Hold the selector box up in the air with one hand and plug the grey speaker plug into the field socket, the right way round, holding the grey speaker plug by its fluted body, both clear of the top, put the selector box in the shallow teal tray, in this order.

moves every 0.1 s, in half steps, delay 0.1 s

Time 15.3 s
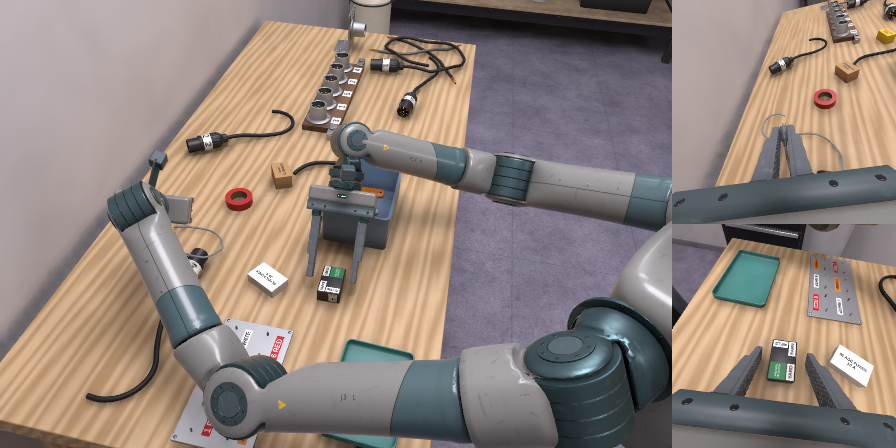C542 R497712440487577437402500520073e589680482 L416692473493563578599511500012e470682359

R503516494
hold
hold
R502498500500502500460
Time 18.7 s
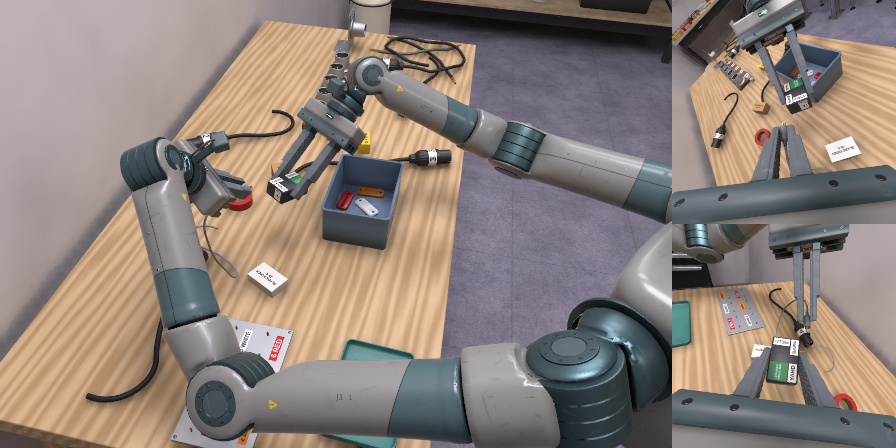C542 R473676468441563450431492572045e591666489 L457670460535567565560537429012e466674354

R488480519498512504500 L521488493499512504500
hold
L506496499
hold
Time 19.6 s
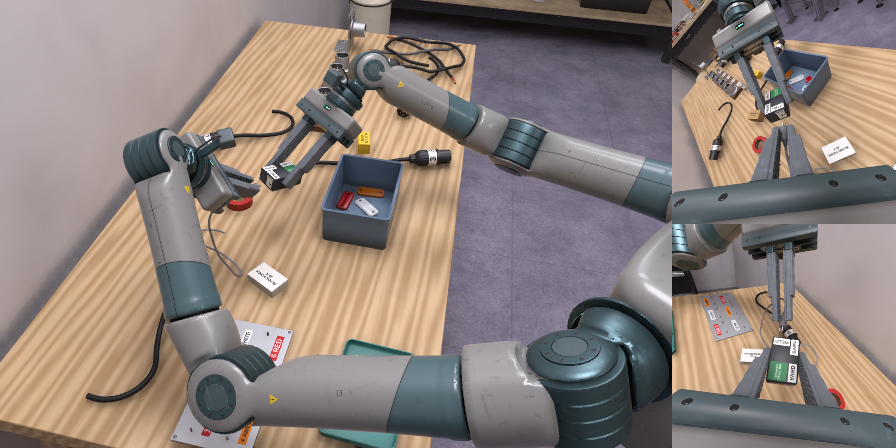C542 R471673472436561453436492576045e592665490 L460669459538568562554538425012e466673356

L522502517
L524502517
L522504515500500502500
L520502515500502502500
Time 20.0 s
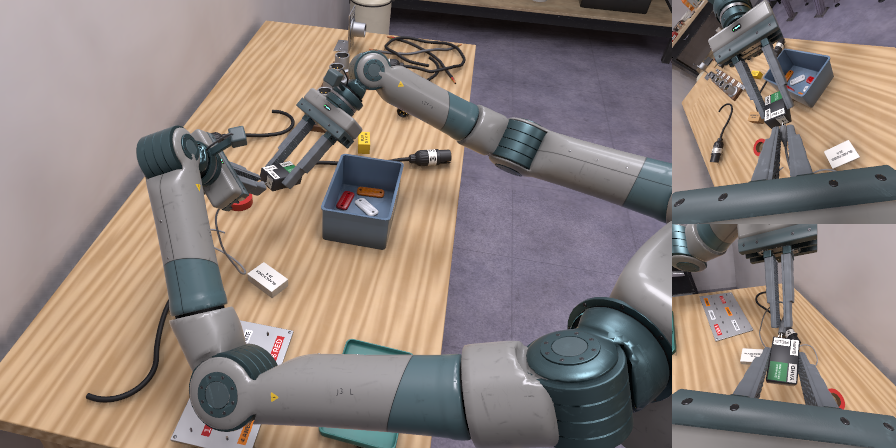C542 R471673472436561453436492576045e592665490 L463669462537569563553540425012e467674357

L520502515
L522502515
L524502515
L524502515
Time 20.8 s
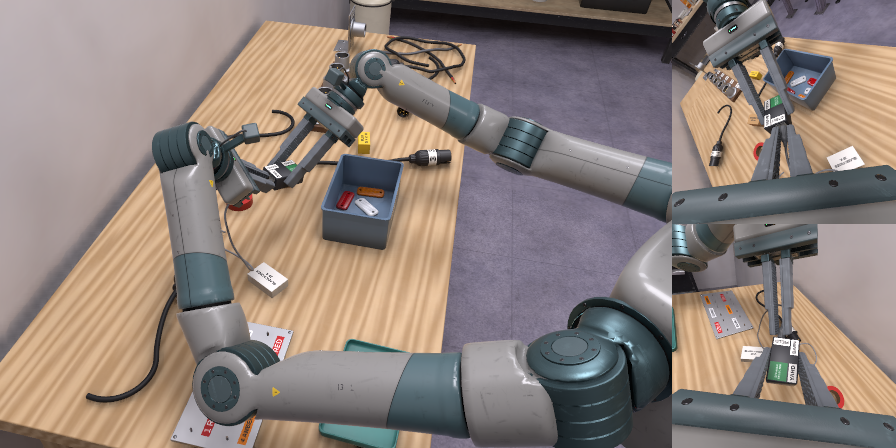C542 R472673473437562453436492576045e592665490 L466670465535570562553540425012e467674359

L501496494
L497496492
L495496491
L497496494
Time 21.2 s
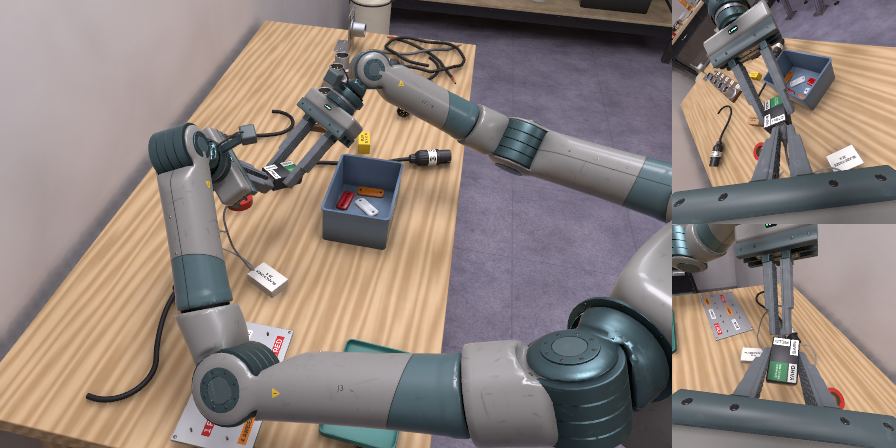C542 R471673472436561453436492576045e592665490 L466670464536569562552540425012e467674359

hold
hold
hold
hold
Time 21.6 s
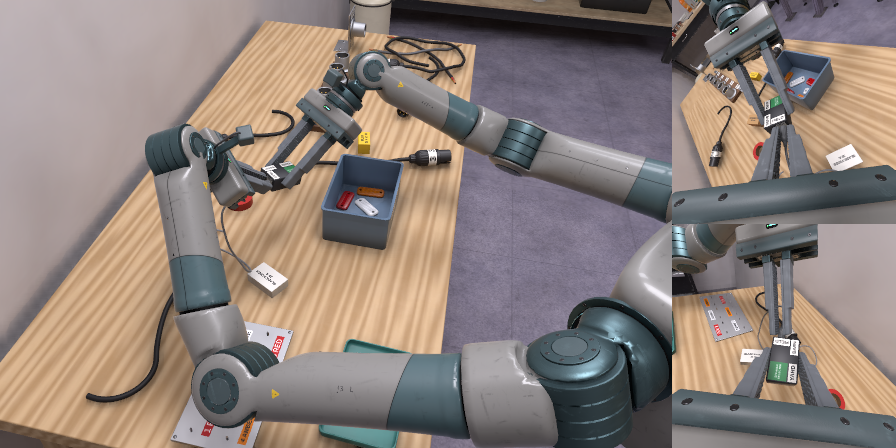C542 R470673471436561453436492576045e591665490 L465670464537569562552540425012e467674358

L502496498500498502532
hold
hold
L504498499500500500500
L502498498
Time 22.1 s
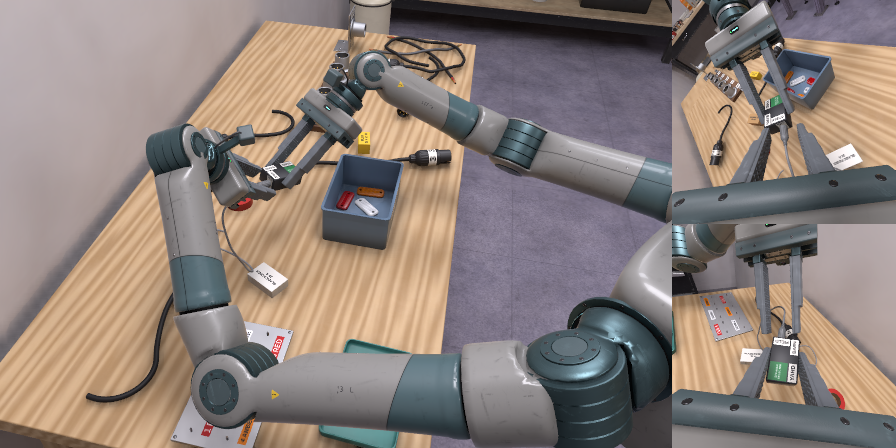C542 R471673472436561453436492576045e592665490 L465670463536569563552541425044e467674358

L501494496
L497488492
L492474481
R504494499 L486462468500500500503
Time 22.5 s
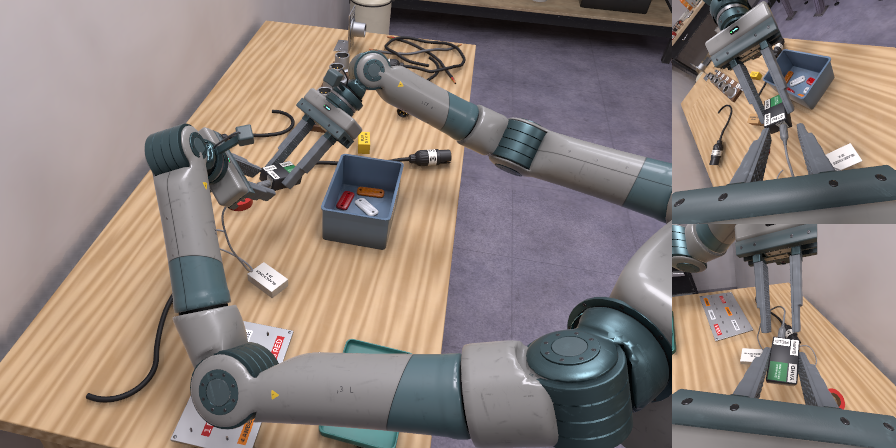C542 R471673472436561453436492576045e592665490 L465670463536569562552540425044e467674358

R502484498 L476444451
R500466498502500502500 L466428435500500500505
R498442498501500504500 L459414424
R496416498 L454404415500500500504e480430455
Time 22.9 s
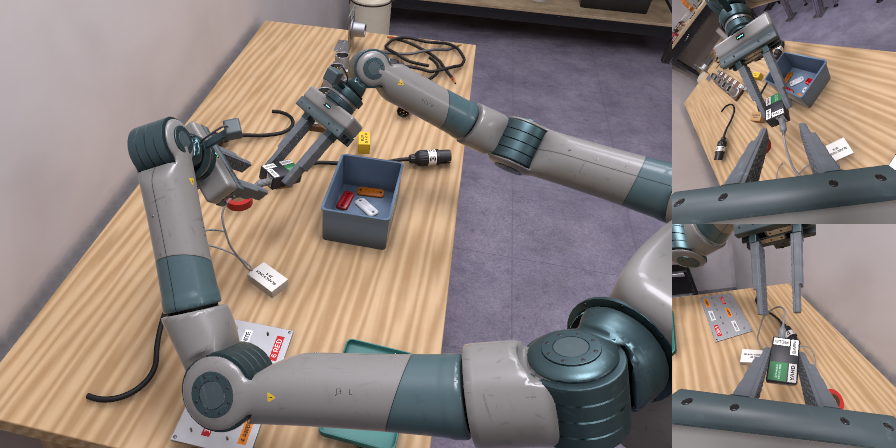C542 R470671472436561453436491576045e591664490 L461662456536569563553540425052e465669354

R494390497501502506500 L455400413e477410445
R492370497501502506500 L455400411500500500503e481410443
R492360497503502508500 L458410420e486416454
R492354497 L465424431e491428461
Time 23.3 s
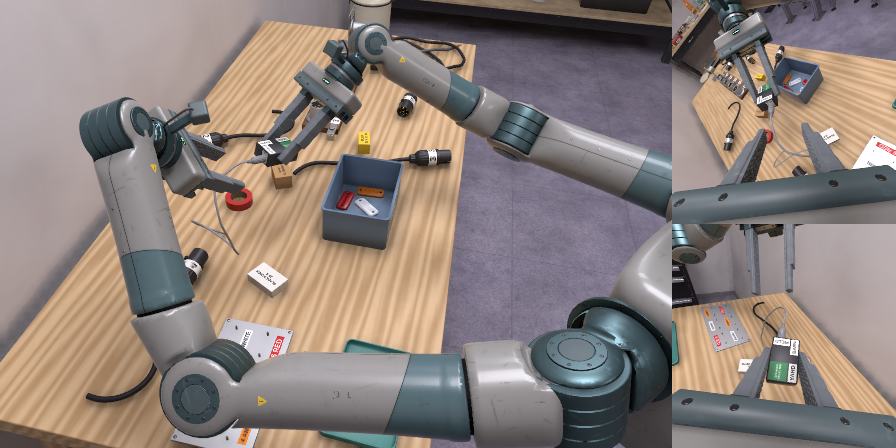C542 R469656471434560454437489577045e589654490 L453647442536569563553540425059e461656346

R490354497501502506500 L474444450e496448471
R490352497501502506500 L484460466
R490352497501502506500
R493354495503502506500 L499488492
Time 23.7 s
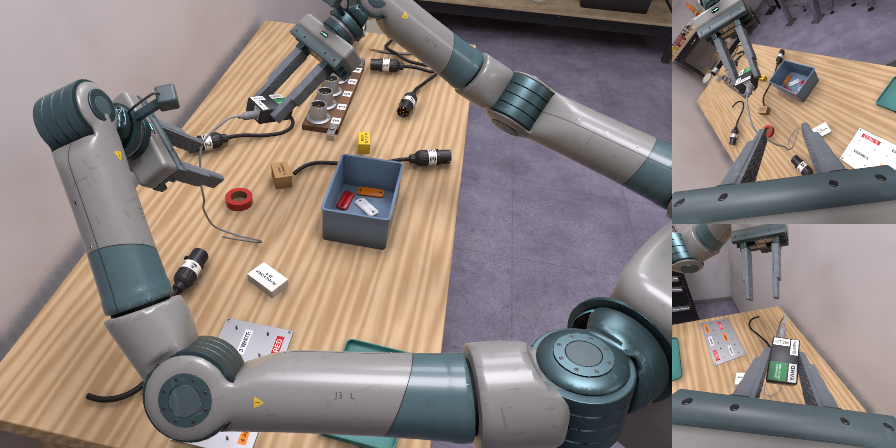C542 R467633471432558455438486577045e585637487 L448637433537569563553540425059e460647340

R495356493
R502362488
R515378476501500504500
R531396462
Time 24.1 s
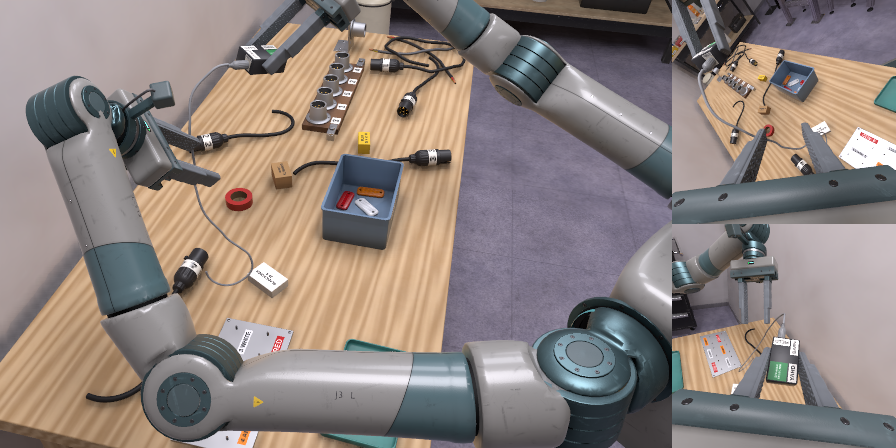C542 R465609470431557456438484577045e582616478 L447635432536569563553540425059e460646339

R549422446e515488512
R567444434502500502500e522520535
R581462420
R592472409500500500500
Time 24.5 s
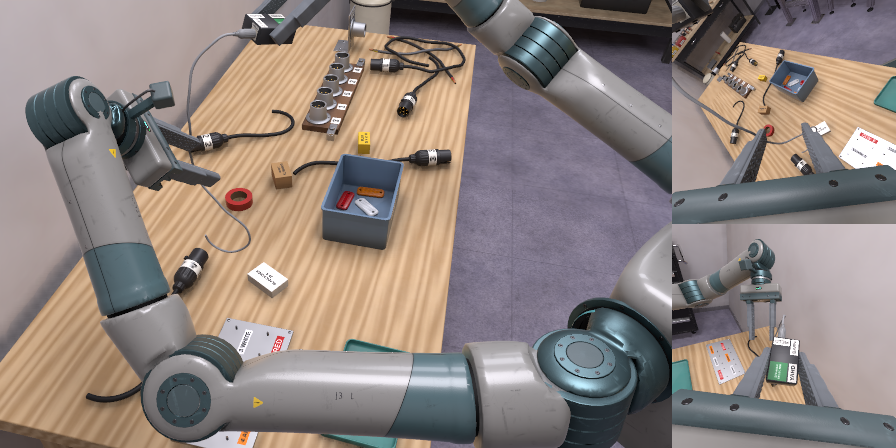C542 R471595463429556457439482577045e584611479 L447635432536569563553540425059e460646339

R597480404500498498500
R598490400
R589510405501496496500
R578534411501498494500
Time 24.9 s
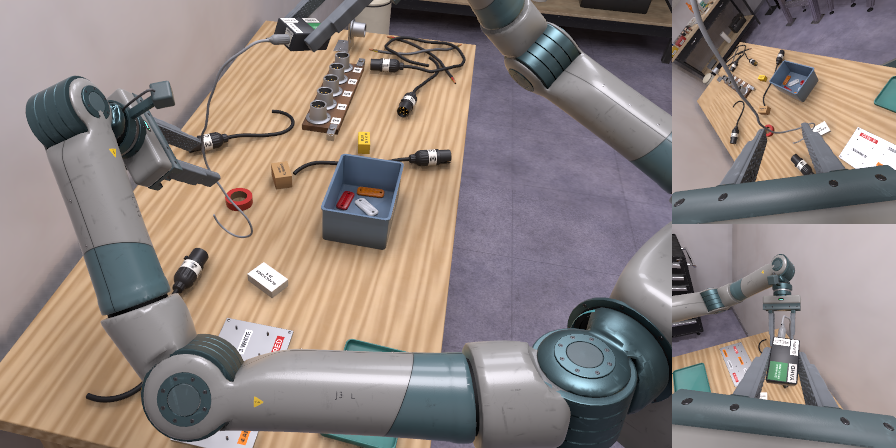C542 R485591448429556458439481577045e590616487 L447635432536569563553540425059e460646339

R563566417499498494500e502556518
R550590424499496492500
R539610428499496492500
R533620432501496492500
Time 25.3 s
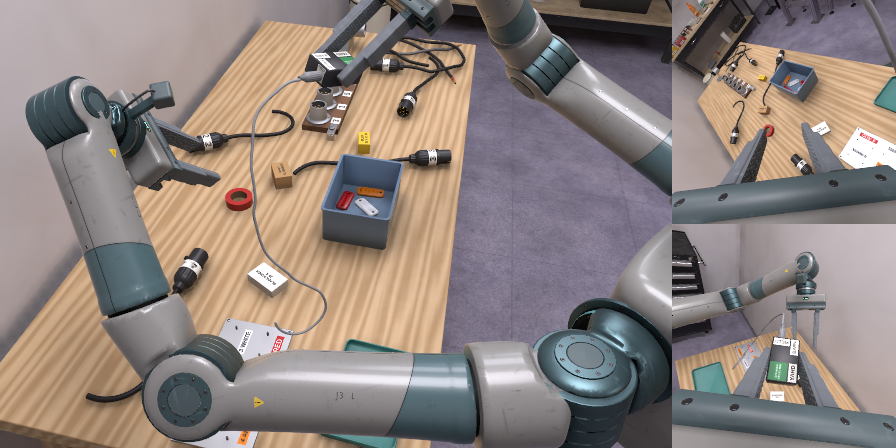C542 R496600434431559458438483577045e592623491 L447635432536569563553540425059e460646339

R531624431501498492500
R531626431501498492500
R531626431501498492500e490584499
R531626433501496492500e493586495
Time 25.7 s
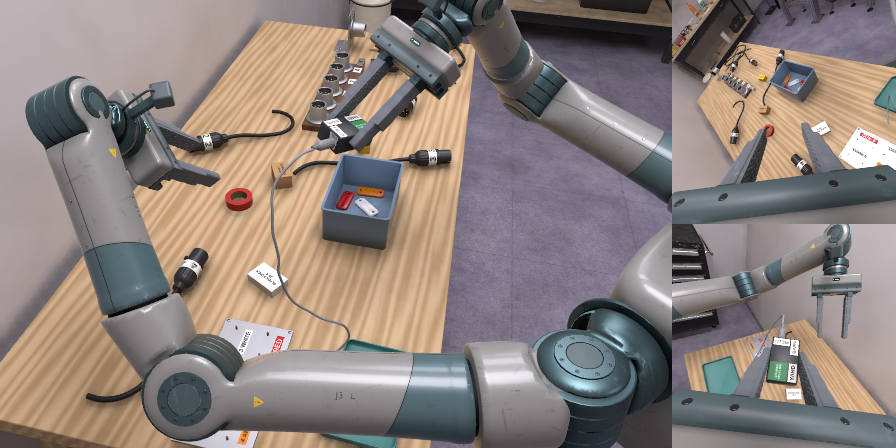C542 R500620423434562458437485576045e591636493 L447635432536569563553540425059e460646340

R531626433501496490500e489584489
R531624433499496490500
R531626431500496488500
R529626431502498488500
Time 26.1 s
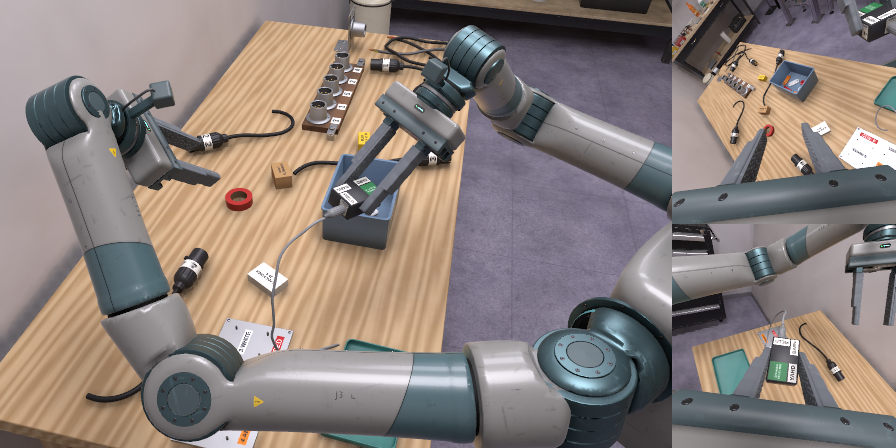C542 R505641412437565457435487575045e590649491 L447635432536569563553540425059e460646339

R529626431502498486500
R529626431502496486500
R531624431500496486500
R531624431500496486500
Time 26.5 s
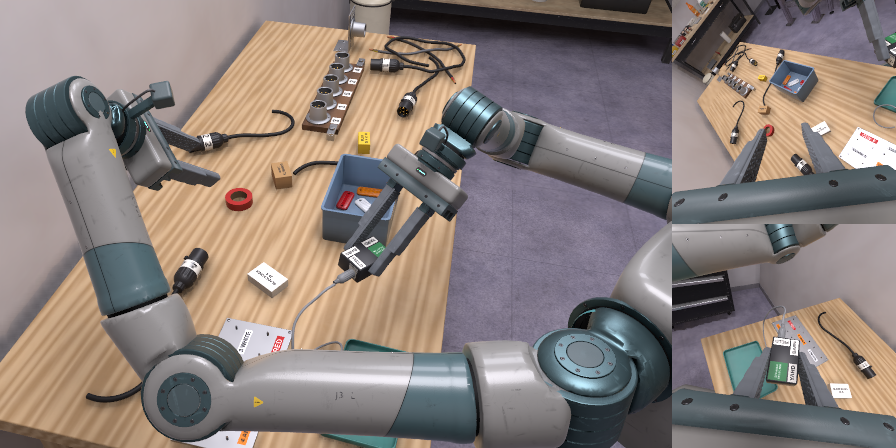C542 R509662401443570457434492574045e588661488 L447635432536569563553540425059e460646339

R529624435500496486500
R526622439502496486500
R523618448502498488500
R520612456501498490500
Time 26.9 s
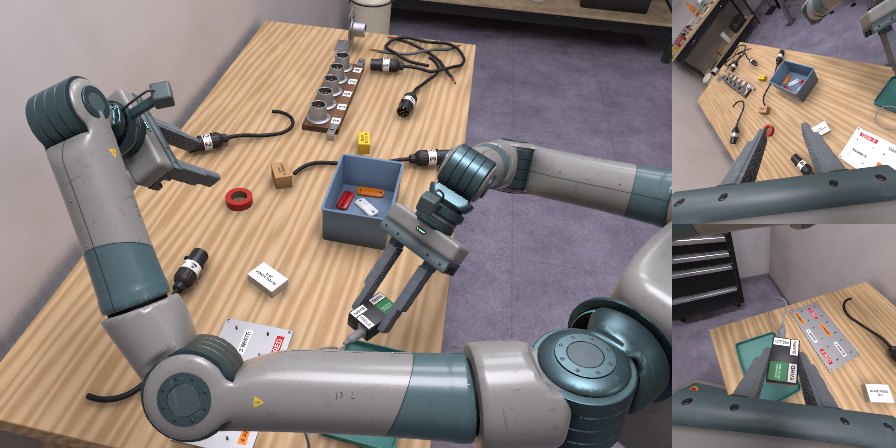C542 R513683390450574456431497573045e587673483 L447635432536569563553540425059e460646339

R516598472
R510582483
R507558493
R504538497
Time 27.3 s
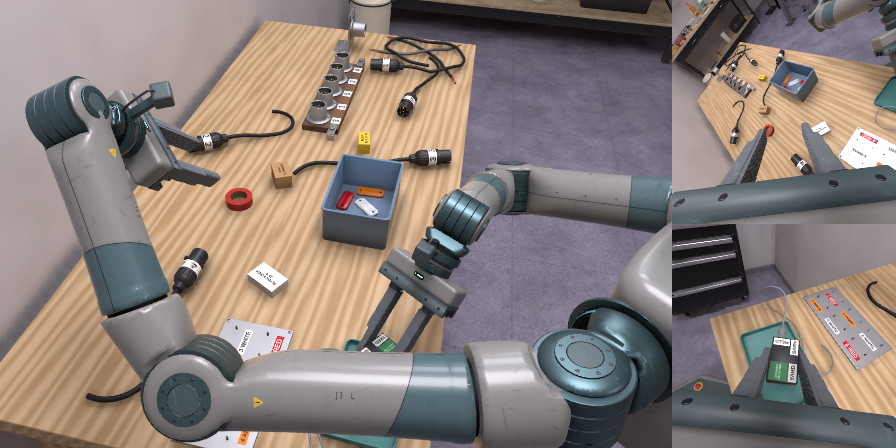C542 R515700385453576456431500572045e589683479 L447635432536569563553540425059e460646339

R504520499
hold
hold
hold
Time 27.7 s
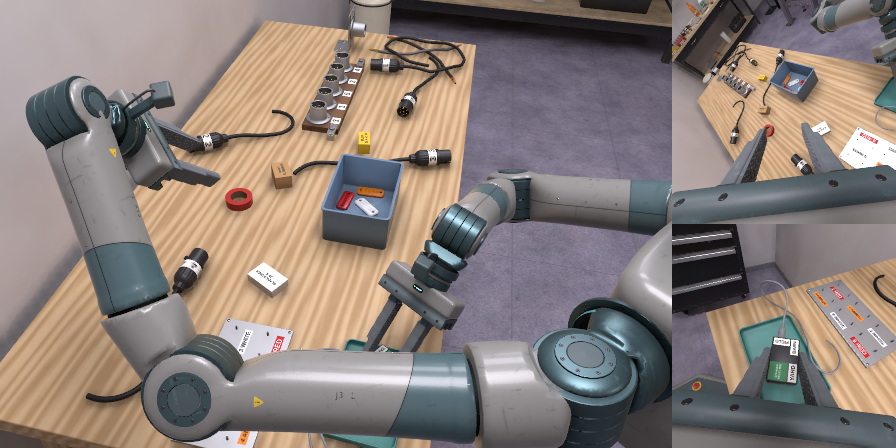C542 R515705384453576456431500572045e590687479 L447635432536569563553540425059e460646339

R502506500
R500514502
R500528502500498500500
R498538504
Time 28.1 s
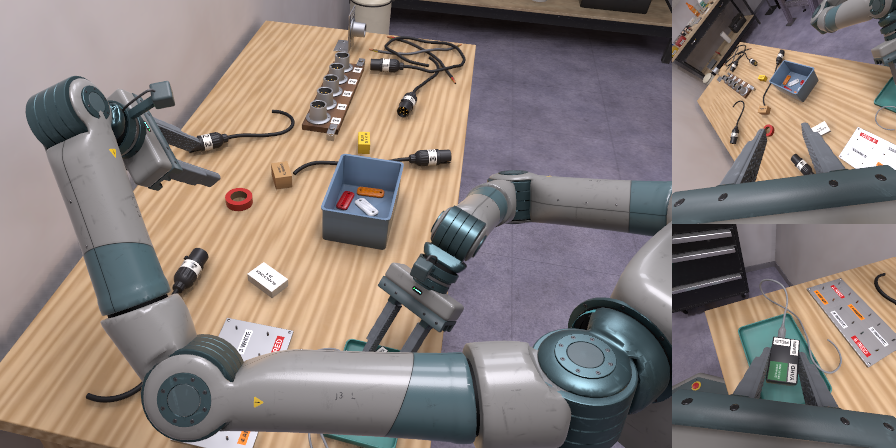C542 R515707384453577456431500572045e591687479 L447635432536569563553540425059e460646339

R500540502
R500536502500498500500
R502524502
R502516500
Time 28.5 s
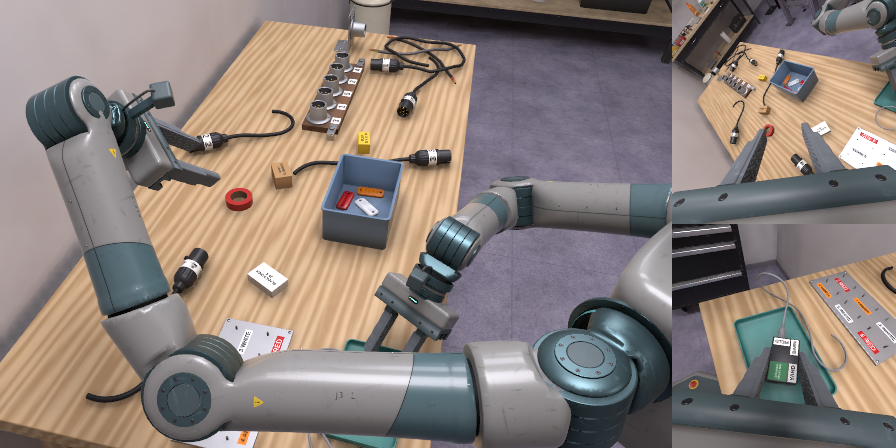C542 R515713385454577455430500571045e593691478 L447635432536569563553540425059e460646339

hold
R502502500500500500522
hold
hold
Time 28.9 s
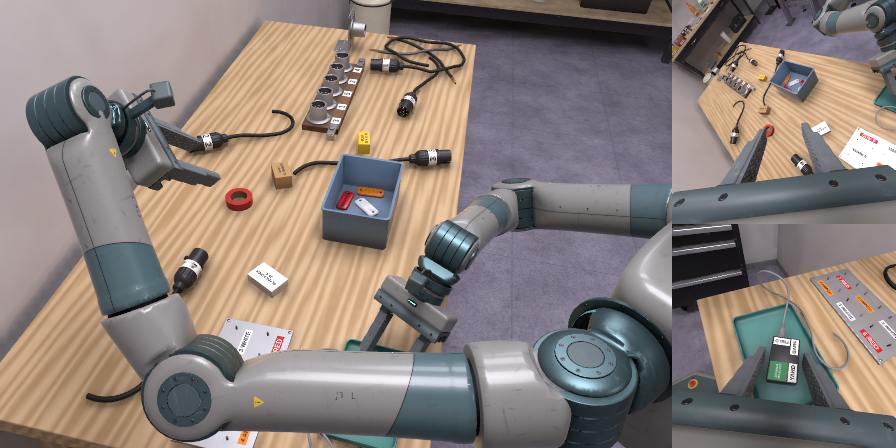C542 R514715385454577455430500571067e594692478 L447635432536569563553540425059e460646339

hold
hold
R504490501
R506478501
R509456505
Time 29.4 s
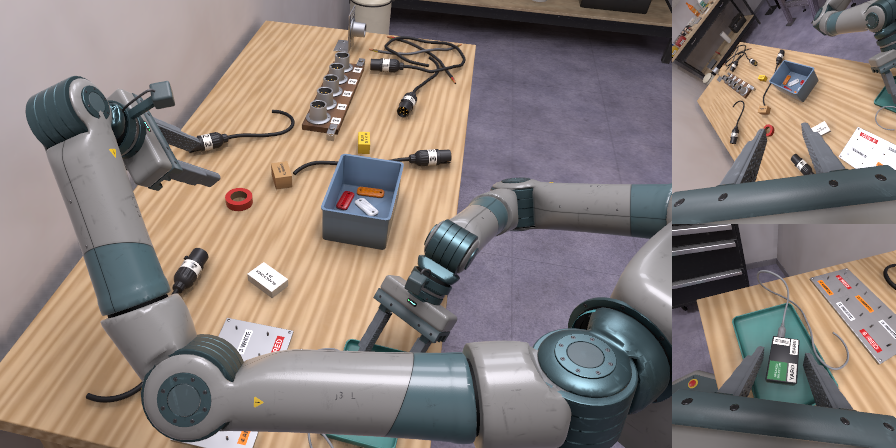C542 R514714385454577455430500571067e594692479 L447635432536569563553540425059e460646339

R513436508
R518414514
R524398519
R527388524
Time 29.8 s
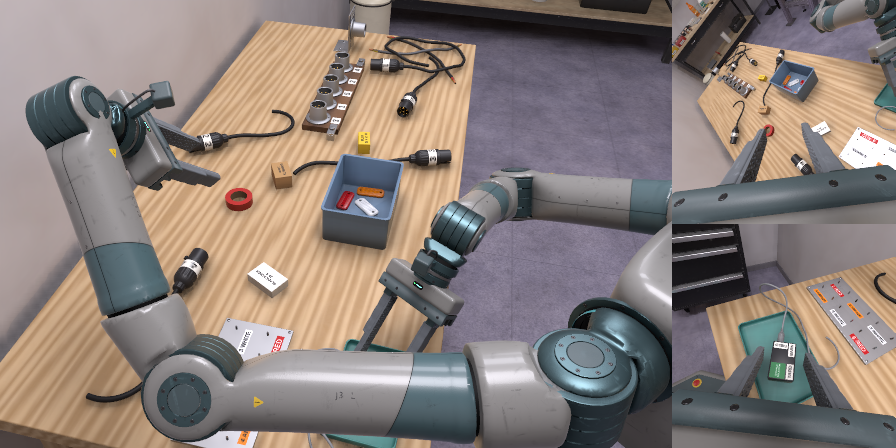C542 R516704387454577455430500571067e592687480 L447635432536569563553540425059e460646339

R529388526
R525406521
R520430517
R515458510
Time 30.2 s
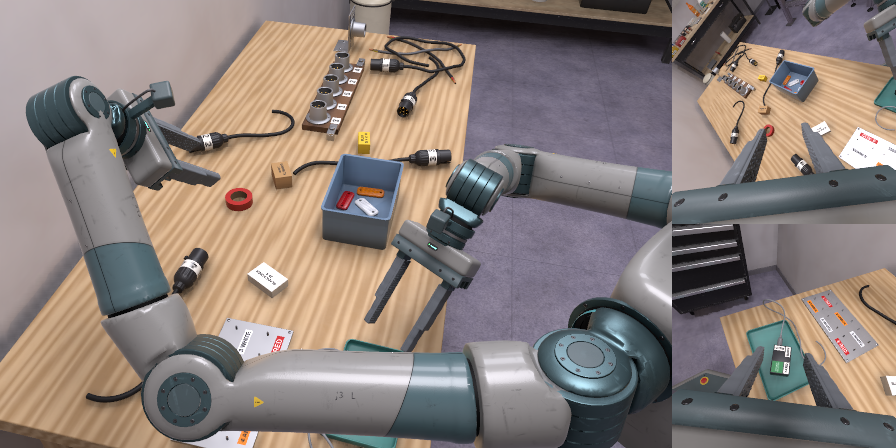C542 R520687391454577455430500571067e590675485 L447635432536569563553540425059e460646339

hold
hold
hold
hold
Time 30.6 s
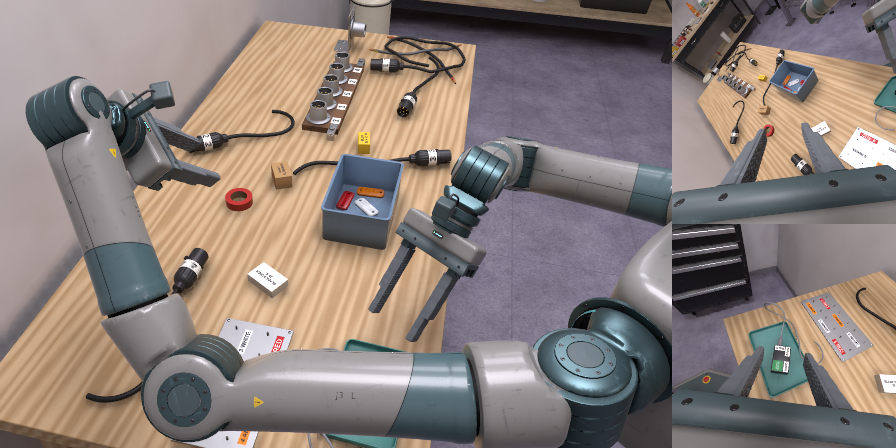C542 R521683392454577455430500571067e590672486 L447635432536569563553540425059e460646339

hold
hold
hold
hold
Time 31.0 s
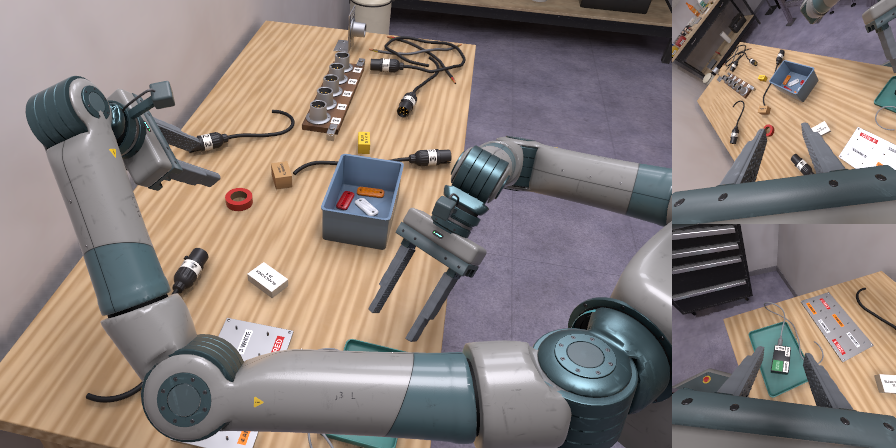C542 R521683392454577455430500571067e590672486 L447635432536569563553540425059e460646339

hold
hold
hold
hold
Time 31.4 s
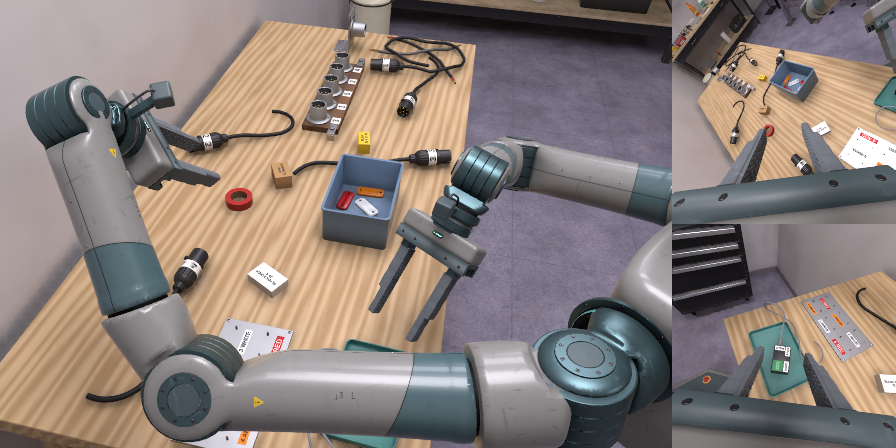C542 R521683392454577455430500571067e590672486 L447635432536569563553540425059e460646339

done
